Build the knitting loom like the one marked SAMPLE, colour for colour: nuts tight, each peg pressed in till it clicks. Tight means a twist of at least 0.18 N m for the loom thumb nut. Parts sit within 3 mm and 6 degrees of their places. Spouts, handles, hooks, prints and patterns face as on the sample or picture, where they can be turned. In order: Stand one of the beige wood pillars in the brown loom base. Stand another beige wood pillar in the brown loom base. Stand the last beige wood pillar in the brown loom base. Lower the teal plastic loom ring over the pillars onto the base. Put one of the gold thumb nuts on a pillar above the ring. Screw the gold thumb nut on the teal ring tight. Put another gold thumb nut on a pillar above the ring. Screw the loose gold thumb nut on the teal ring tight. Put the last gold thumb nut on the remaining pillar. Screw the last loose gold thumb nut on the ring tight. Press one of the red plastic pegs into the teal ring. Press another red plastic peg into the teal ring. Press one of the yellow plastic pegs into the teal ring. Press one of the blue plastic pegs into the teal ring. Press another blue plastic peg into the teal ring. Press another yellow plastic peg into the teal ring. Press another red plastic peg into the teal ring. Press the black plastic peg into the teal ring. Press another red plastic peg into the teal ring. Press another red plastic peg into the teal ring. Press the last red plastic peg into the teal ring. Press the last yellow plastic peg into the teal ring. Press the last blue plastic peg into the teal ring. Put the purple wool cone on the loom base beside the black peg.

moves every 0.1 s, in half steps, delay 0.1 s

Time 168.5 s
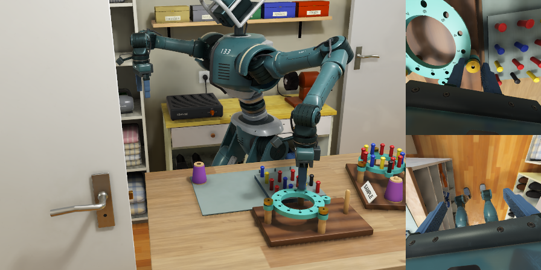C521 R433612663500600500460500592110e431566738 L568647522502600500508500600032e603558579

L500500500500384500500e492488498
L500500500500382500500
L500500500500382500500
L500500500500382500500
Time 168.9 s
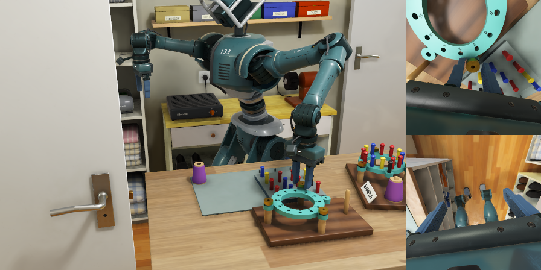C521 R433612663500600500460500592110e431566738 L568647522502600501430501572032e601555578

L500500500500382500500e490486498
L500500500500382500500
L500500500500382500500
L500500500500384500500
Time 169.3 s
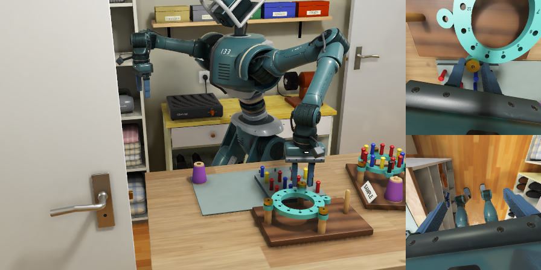C521 R433612663500600500460500592110e431566738 L568648522501600501400501495032e599552577

L500500500500384500500e484484496
L500500500500382500500
L500500500500382500500
L500500500500384500500
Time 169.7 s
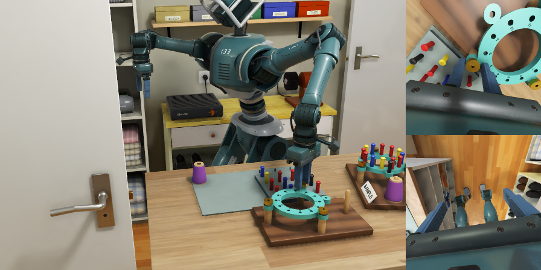C521 R433612663500600500460500592110e431566738 L569648522501600500437501422032e595548576

L500498500500382500500e476482494
L500500500500380500500
L500500500500394500500
L500500500500434500500
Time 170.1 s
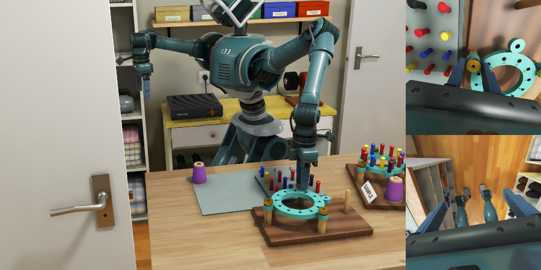C521 R433612663500600500460500592110e431566738 L569648522502600500516500401032e589543575

L500500500502474500467
hold
hold
hold
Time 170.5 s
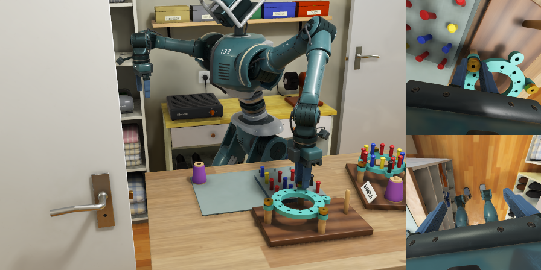C521 R433612663500600500460500592110e431566738 L569647522502600501536500407024e586542575

L500500500500512500500
L500500500500552500500
L500500500500594500500
L500502500500614500500e534524508
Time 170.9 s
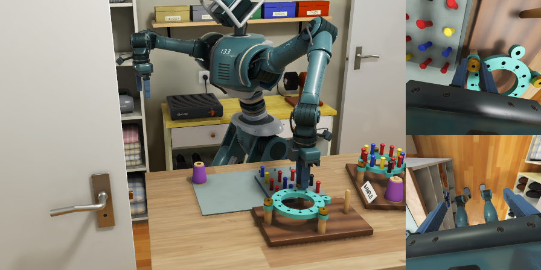C521 R433612663500600500460500592110e431566738 L569647522502600501512501401023e588543575

L500502500500616500500
L500502500500616502500
L500502500500618502500
L500502500500618500500
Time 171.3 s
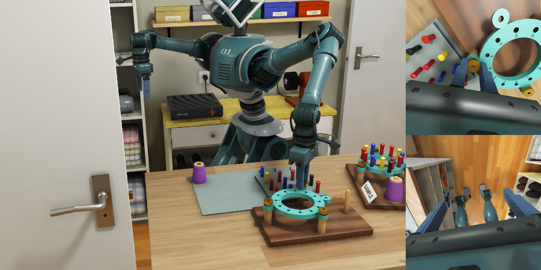C521 R433612663500600500460500592110e431566738 L569648522502600501434502425023e594547576

L500502500500618500500
L500502498500618500500
L498502498500618500500
L498502498500616500500e518522504
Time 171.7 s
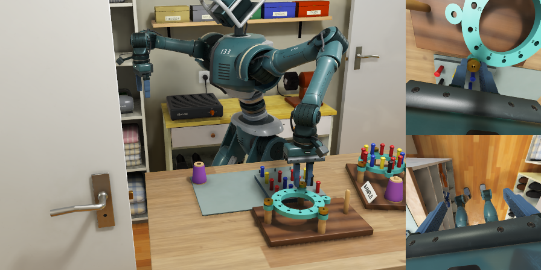C521 R433612663500600500460500592110e431566738 L569648522502600501401502490023e598551577

L498502498500618500500
L498502498500620500500
L498502498500620500500
L498502498500618500500
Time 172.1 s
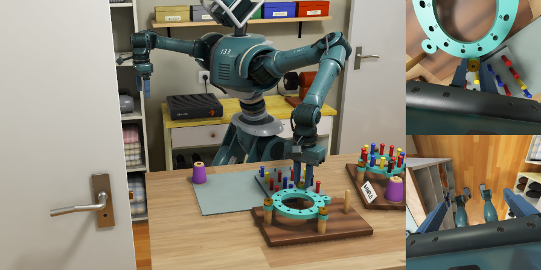C521 R433612663500600500460500592110e431566738 L569648522502600500434501575023e601555578

L498502500500618500500
L496502500500618502500e512520502
L496502500500620500500
L496502500500618500500
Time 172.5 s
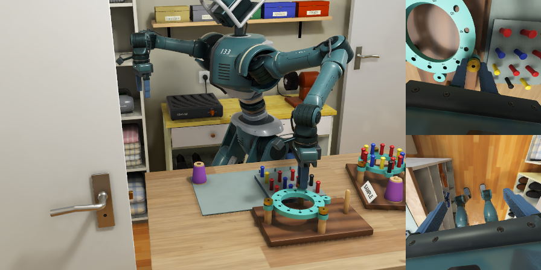C521 R433612663500600500460500592110e431566738 L569647522502600500512500599023e603558579

L496502500500618500500
L496502500502618500500
L496502500502618500500e508516502
L498502502502620502500
